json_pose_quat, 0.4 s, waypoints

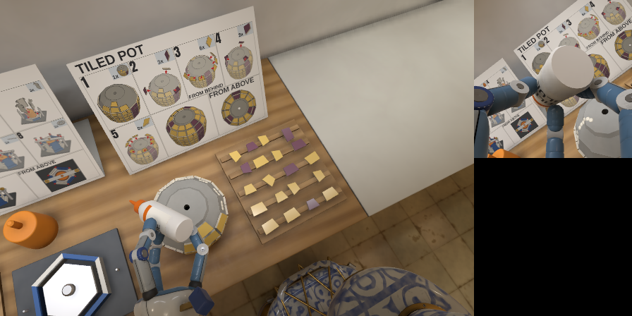R 460 374 263, 97 -24 -10, -20 -41 -89, 31, tips 0 -25 147, 23 19 145, -13 11 142. Base. Camera 354 324 713, 34 -22 -91, -44 -89 5
{"arm": {"position": [0.460, 0.374, 0.263], "rotation": [0.281, -0.581, 0.463, -0.608], "gripper": 0.031, "thumb": [0.000, -0.025, 0.147], "index": [0.023, 0.019, 0.145], "middle": [-0.013, 0.011, 0.142]}, "base": [0.000, 0.000, 0.000]}

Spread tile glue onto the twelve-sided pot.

{"arm": {"position": [0.473, 0.364, 0.259], "rotation": [0.456, -0.407, 0.629, -0.480], "gripper": 0.016, "thumb": [0.000, -0.015, 0.142], "index": [0.013, 0.007, 0.140], "middle": [-0.013, 0.010, 0.142]}}
